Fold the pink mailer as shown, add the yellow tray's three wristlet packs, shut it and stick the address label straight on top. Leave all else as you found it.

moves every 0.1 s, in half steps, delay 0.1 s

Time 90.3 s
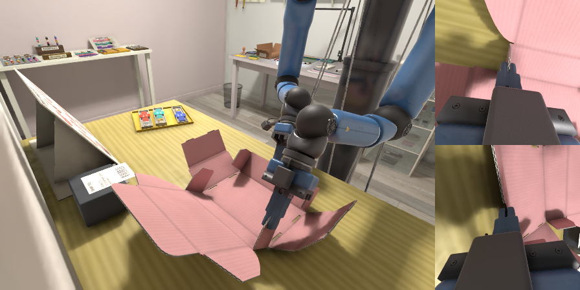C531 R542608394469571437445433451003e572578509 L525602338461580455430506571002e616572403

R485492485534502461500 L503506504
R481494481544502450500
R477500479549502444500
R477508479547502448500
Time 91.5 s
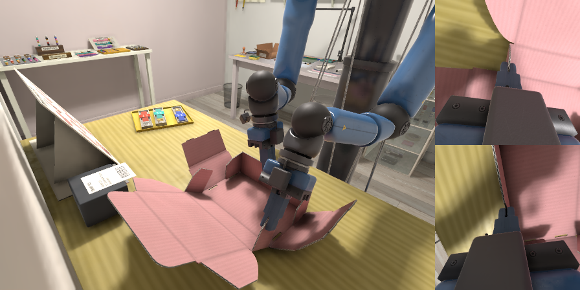C531 R535604388516596479426497433002e557573469 L524602337469587461430507571002e612570401

L483518485537500458500
L487506486526500471518
L495500493
L498500499504500497500
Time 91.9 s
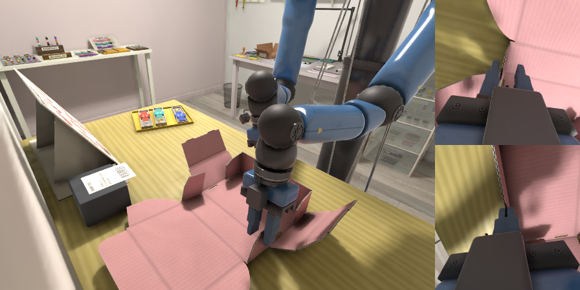C531 R535604388516596479426498433002e557573469 L521605334494598483432509573030e592554387

hold
L500478500500500500540
L506442505500500500540
L506434505501524498540
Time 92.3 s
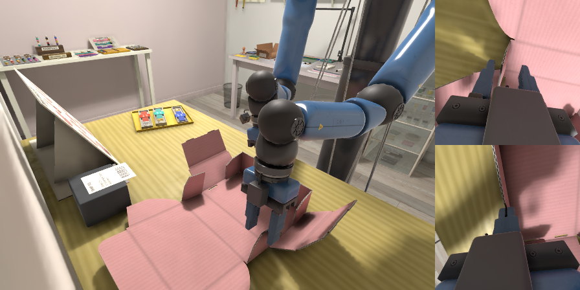C531 R535604388516596479426498433002e557573469 L522601335494598483432509573051e592553386

L502458501504566493527
L498484495506594488500
L492500489506600488500
L491508486506602488500
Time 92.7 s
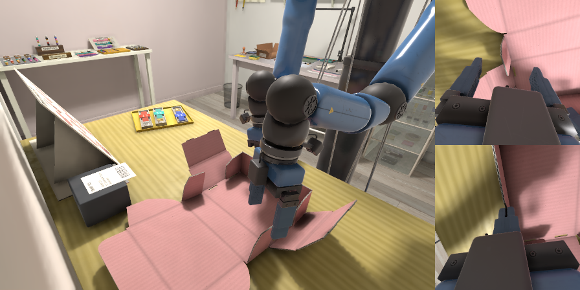C531 R535604388516596479426498433002e557573469 L522592335493599490479509597085e591552384

L492514489506602488500
L492516489506602489500
L494516490506602489500
L497534494505578491500
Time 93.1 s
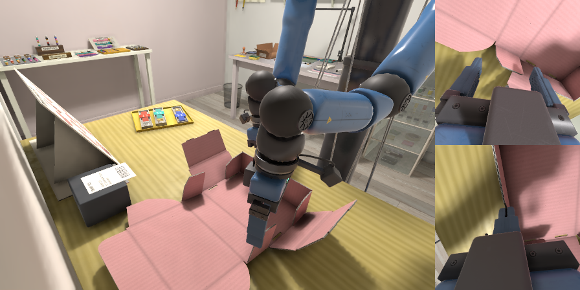C531 R535604388516596479426498433002e557573469 L521595333497600498555503584085e588545380

L504564502502536496500
L512564511
L521538520
L527500525
